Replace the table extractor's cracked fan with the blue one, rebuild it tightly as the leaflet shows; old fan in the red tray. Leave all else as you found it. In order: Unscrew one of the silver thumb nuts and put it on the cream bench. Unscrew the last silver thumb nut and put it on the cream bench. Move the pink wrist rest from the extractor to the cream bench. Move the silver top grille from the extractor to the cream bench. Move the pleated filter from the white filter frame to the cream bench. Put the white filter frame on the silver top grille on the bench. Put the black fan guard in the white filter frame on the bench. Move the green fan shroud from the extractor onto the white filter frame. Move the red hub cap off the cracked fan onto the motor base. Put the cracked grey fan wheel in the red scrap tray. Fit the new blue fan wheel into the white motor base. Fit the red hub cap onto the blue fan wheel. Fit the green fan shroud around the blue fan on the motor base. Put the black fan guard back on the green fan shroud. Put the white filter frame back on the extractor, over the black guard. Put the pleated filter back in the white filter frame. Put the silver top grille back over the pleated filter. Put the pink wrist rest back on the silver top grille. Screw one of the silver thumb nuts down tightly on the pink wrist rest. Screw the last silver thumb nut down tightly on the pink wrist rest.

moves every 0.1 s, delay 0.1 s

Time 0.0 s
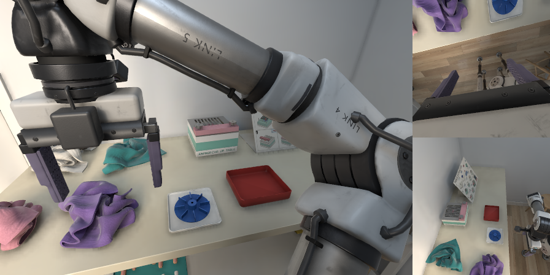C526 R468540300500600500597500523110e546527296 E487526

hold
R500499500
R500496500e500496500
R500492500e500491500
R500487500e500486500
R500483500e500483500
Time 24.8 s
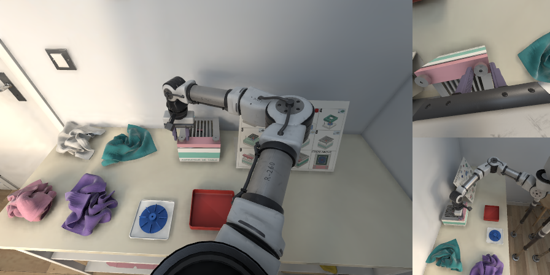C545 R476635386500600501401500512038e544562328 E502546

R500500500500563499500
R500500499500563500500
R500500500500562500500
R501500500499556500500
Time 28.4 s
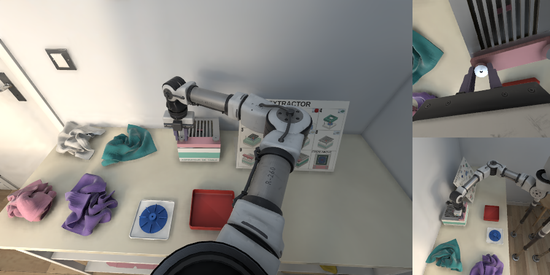C545 R476635386501600501600499504027e545569328 E502546

R499499501500455501511
R499499501500472501500
R499499501500487501500
hold
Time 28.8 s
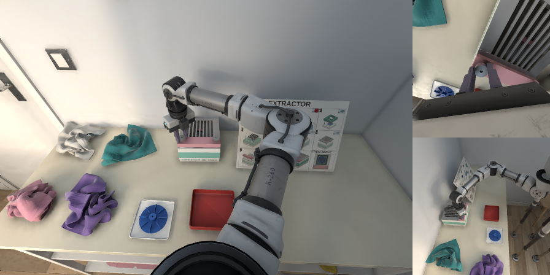C545 R476635386501600501578499562029e545570328 E502546

hold
hold
hold
hold
R500500500500517500500
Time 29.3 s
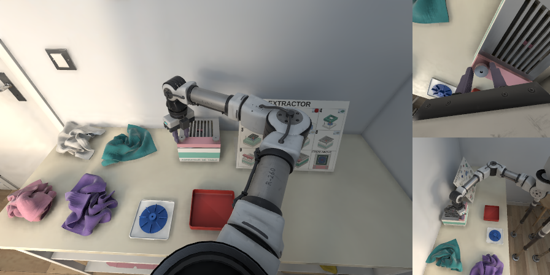C545 R476634386500600501577500564038e545570328 E502546

R500500500500535500500
R500500500500550500500e499501501
R500500500500558500500
R500500500500562500500
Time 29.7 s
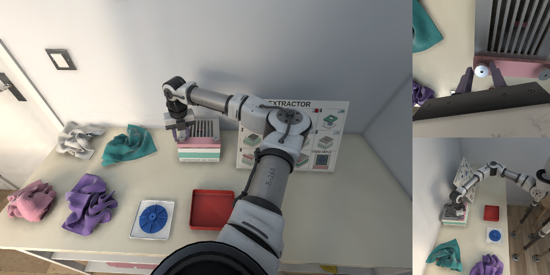C545 R476635386500600501598500518038e545570328 E502546

R500500500499563500500
R500500500499563500500
R500500500500563500500
R500500500500563499500
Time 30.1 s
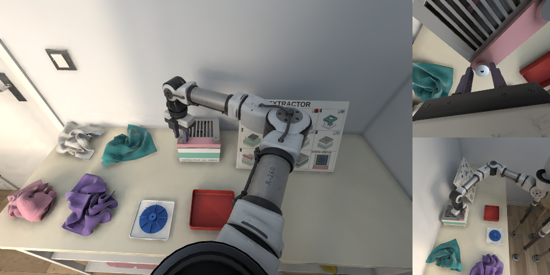C545 R476635386500600501576500435038e545569328 E502546

R500500499500564500500
R500500500500564500500
R500500500500563500500
R500500500499563500500
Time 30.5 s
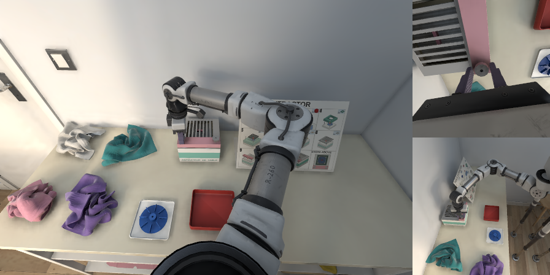C545 R476635386500600501486501401038e545566328 E502546

R500500500500563500500
R500500500500563500500
R500500500500563500500
R500500500500563500500
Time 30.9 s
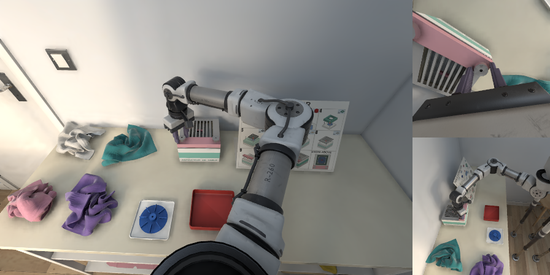C545 R476635386500600501421500439038e544565328 E502546

R500500500499563499500
R500500499499563500500e499497500
R500500500500563500500
R501500500500563500500
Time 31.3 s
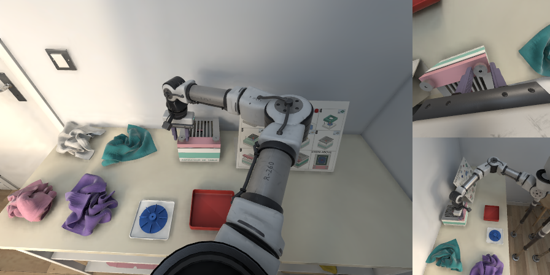C545 R476635386500600500403500523038e544562328 E502546

R500500500500563499500
R500500500499564499500
R500500500500562500500
R501500500500555500500
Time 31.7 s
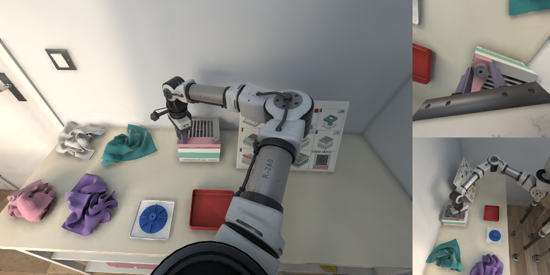C545 R476634386500600500457500590038e543559328 E502546

R501500499500545500479
R499500500500527500500
hold
R500500500499502500500
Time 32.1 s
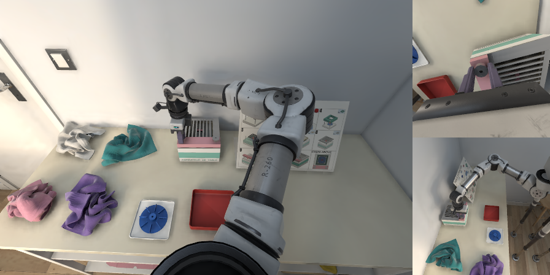C545 R476634386500600501509499600027e542556328 E502546

R500500501500497500490
R500500501500484500490
R500500501500467500490
R500500501500452500500
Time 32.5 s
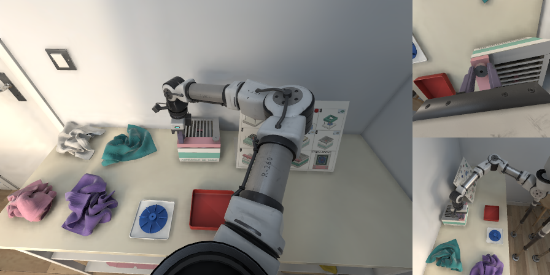C545 R476634386500600501495499600027e542556328 E502546

R500500501500442500500
R500500501500437500500
R500500501500436501500
R500500502500436501500
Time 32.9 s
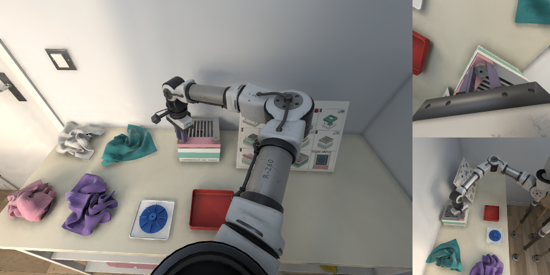C545 R476634386501600500425500566027e543559328 E502546

R500500502500436501500
R499500502501436501500
R499500502501436501500
R499500502501436501500
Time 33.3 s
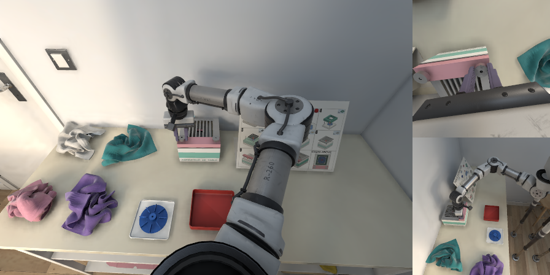C545 R476634386501600500402501483027e544562328 E502546

R499500502500436501500
R499500502500436501500
R499500502500436502500
R498500502500436502500
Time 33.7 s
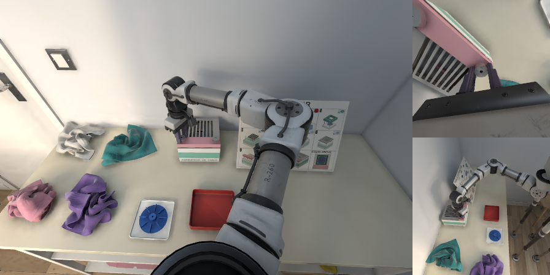C545 R476634386501600500451501413027e544565329 E502546

R498500501500436501500
R498500501500436501500
R498499501500436501500
R498499501500436501500
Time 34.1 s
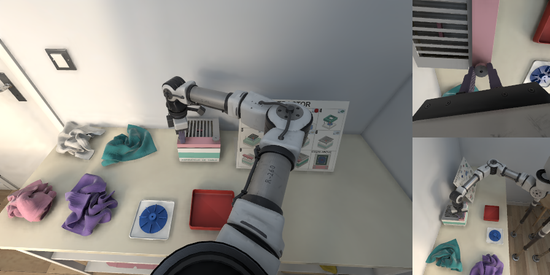C545 R476634386501600501537500407027e545567328 E502546

R498499501500436501500
R498499501500436501500
R499499501499436501500
R499499501499436501500
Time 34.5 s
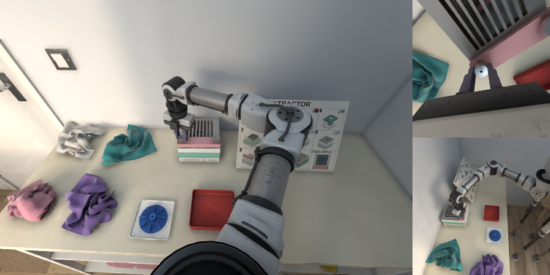C545 R476634386501600501596500470027e545568328 E502546

R499499501500438501500
R499499501500445501500
R499499501500455501511
R499499501500472501500
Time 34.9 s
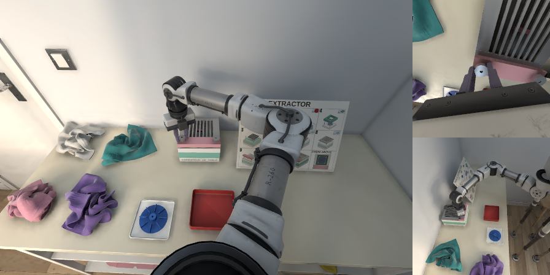C545 R476634386501600500587499549027e545570328 E502546

R499499501500487501500
hold
hold
R500500500500500500500
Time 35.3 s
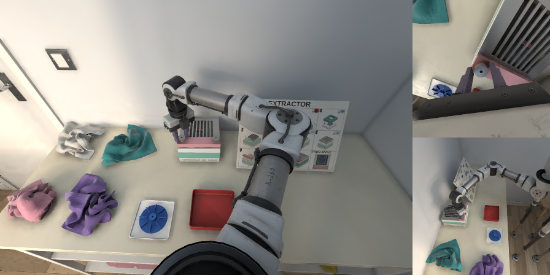C545 R476634386500600501577499564038e545570328 E502546

hold
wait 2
R500500500500517500500
R500500500500535500500
R500500500500550500500e500500500
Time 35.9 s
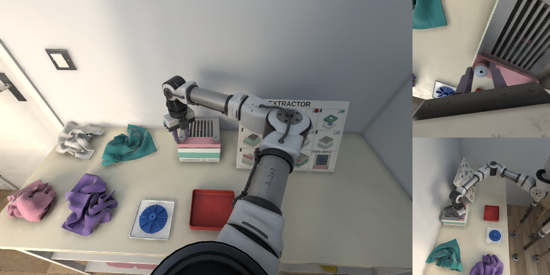C545 R476634386500600501586499552038e545570328 E502546

R500500500500557500500
R500500500500562500500
R500500500500563500500
R500500500500563500500
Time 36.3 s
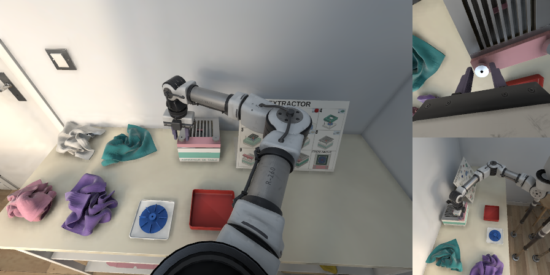C545 R476634386500600501593500463038e545569328 E502546

R500500499500563500500
R500500499499564500500
R500500500499564500500
R500500501500563500500e500499500
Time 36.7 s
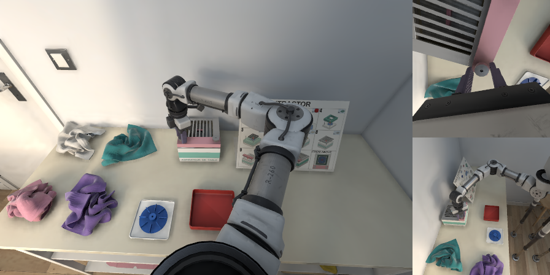C545 R476634386500600500540500408038e545567328 E502546

R500500500500563500500
R500500500500563500500
R500500500500563499500
R500500500500563499500
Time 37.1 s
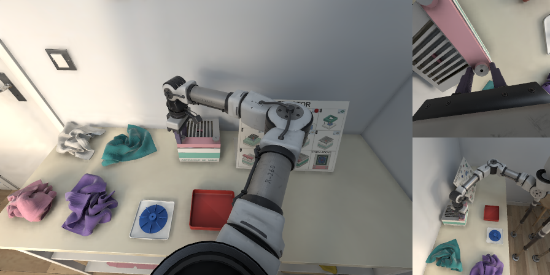C545 R476634386500600501445501417038e544566328 E502546

R500500499500563500500
R500500500500563500500
R500500500500563500500
R500500500500563500500
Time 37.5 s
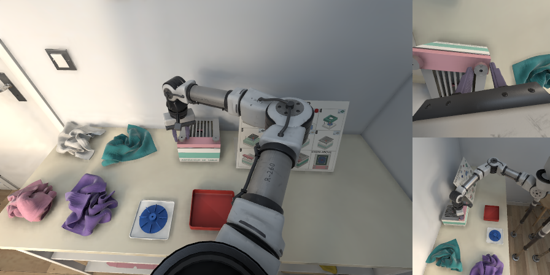C545 R476634386500600501402500479038e544564328 E502546

R500501499499563500500
R500500500499563500500
R500500500500564499500
R500500500500564499500
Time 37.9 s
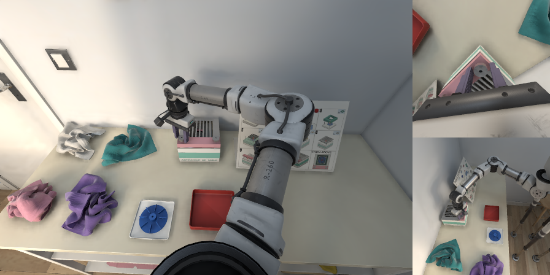C545 R476634386500600501422500563038e544561328 E502546

R500500500500562500500
R500500500500555500500e498495500
R500500500499545500479
R500500500500527500500
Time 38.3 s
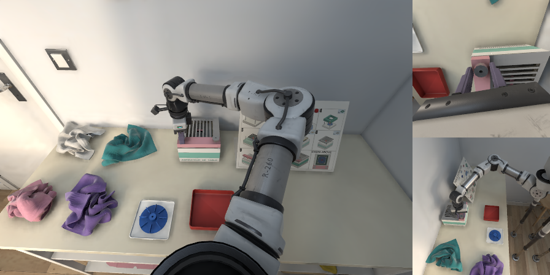C545 R476634386500600501493499600038e542557328 E502546

hold
hold
hold
hold
R500500501500498500490
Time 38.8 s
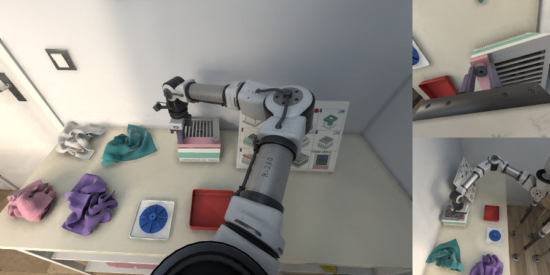C545 R476634386500600501509499600027e542557328 E502546

R500500501500487500500
R500499501500472500500
R500499501500455500500
R500499501500444500500
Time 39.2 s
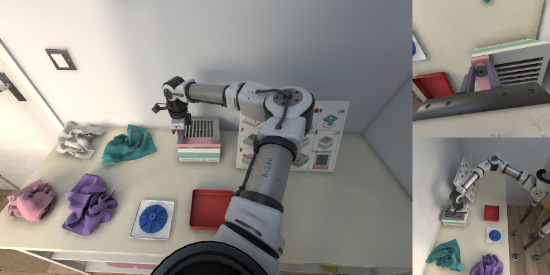C545 R476634386500600501491499600027e542557328 E502546

R500499501500438500500
R500499501500437500500
R500499502500436501500
R500498502500436501500
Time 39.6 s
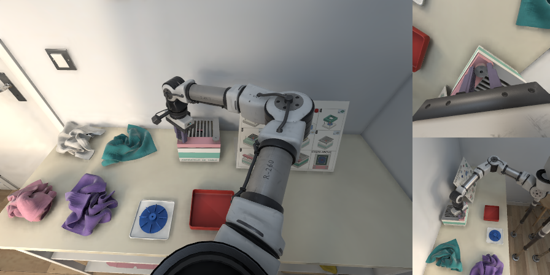C545 R476634386501600501421500561027e543560328 E502546

R500498502500437501500
R499498502501437501500
R499498502501436501500
R499498502501436501500
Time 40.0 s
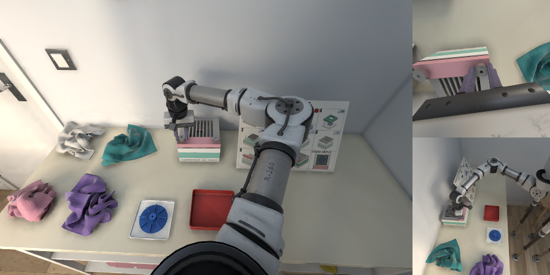C545 R476634386501600500406501467027e544564328 E502546

R499498502500436501500
R499498502500437501500
R498497502500437502500
R499497501500436502500
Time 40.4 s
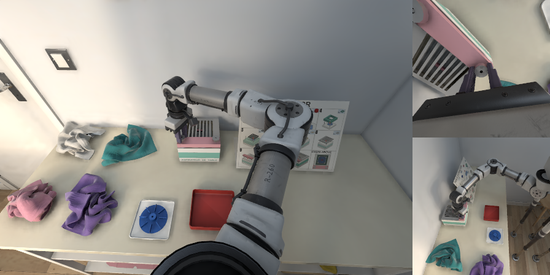C545 R476634386501600501456501410027e544565328 E502546

R499497501500436501500
R499497501500436501500
R499497501500437501500
R499497500500437501500
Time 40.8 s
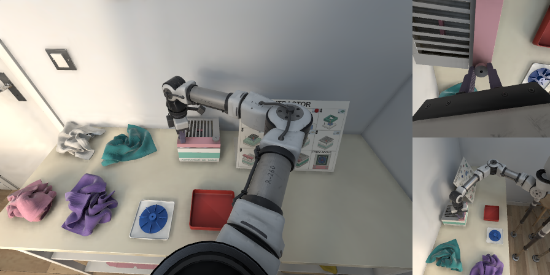C545 R476634386501600501542500409027e545567328 E502546

R499499500500437501500
R499500500500437500500
R500500500500437500500
R500500500500439500500
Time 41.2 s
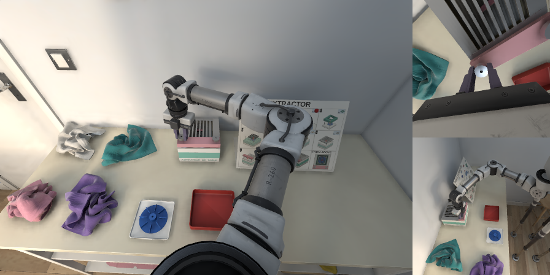C545 R476633386500600501597500475027e545569328 E502546

R500500500500448500500
R500499500500461500500
R500499500500478500500
R500500500500491500500
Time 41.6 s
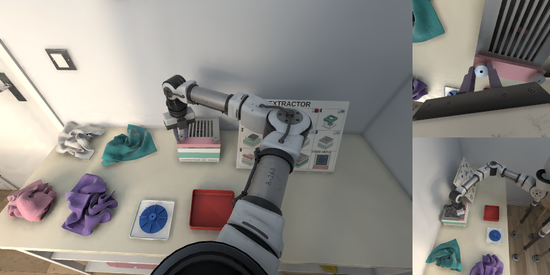C545 R476633386500600500589500546027e545570328 E502546

hold
hold
R500490500
R499482499500502500500
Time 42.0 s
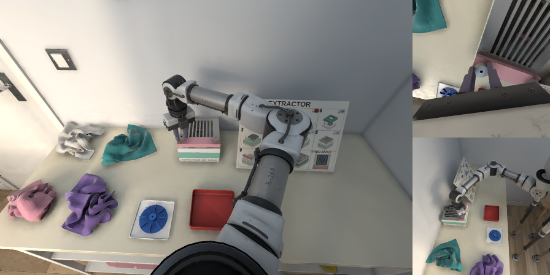C545 R476633386500600500585500553027e545570328 E502546

R496480498500511500500
R491486495500522500500
R483499492500534500500
R476510488500542500500e488504507
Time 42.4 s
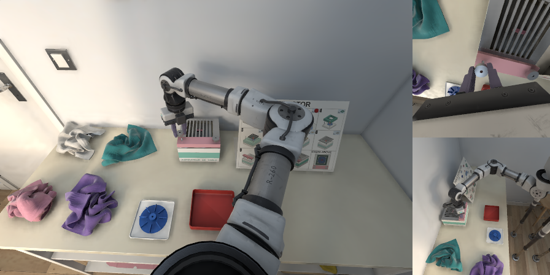C545 R474627385500600500592500540027e544566329 E502546

R472520486500548500500
R471524486500552500500
R471525486500554500500
R471525486500554500500
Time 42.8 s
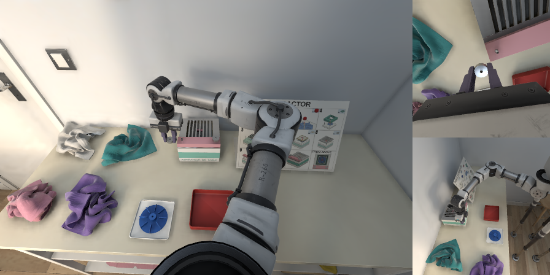C545 R464633380500600501597500476027e539568331 E502546

R471525486500554500500
R471526485500554500500
R471526485500554500500
R471526486500554500500
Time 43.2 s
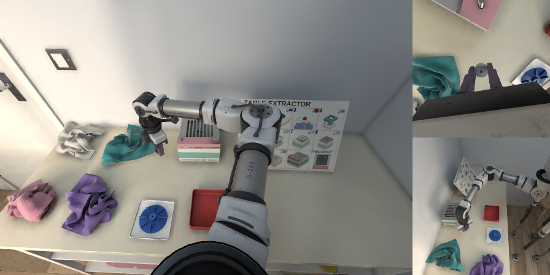C545 R452644375501600501554500416027e531572335 E502546

R473526487500554500500
R475527488500550500500e480520505
R481528491500534500500e485520503
R488528494500516501500
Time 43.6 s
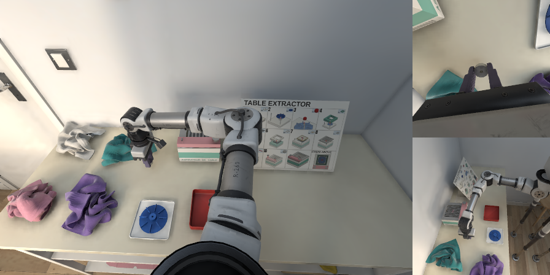C545 R440655369501600500483500402027e522578338 E502546

R494523497
R498515499500501500511
R500507500
hold
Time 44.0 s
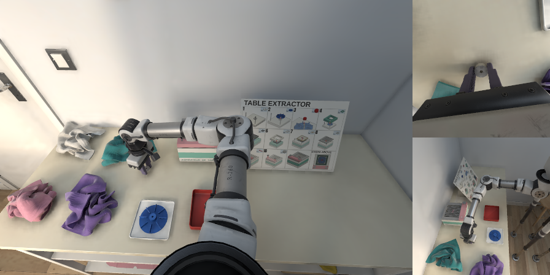C545 R437664368500600500469500405027e519584338 E502546

hold
hold
hold
hold
